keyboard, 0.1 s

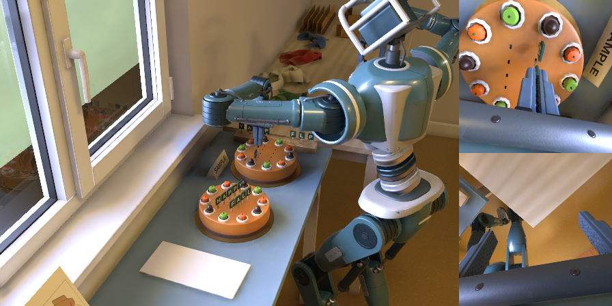R 520 766 1946, 0 100 0, 78 0 62, 110. L 91 949 1665, 0 100 1, -94 0 33, 3. Base. Camera 1070, -1 51 86, 100 1 0

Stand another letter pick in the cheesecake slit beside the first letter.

L> f2 x3
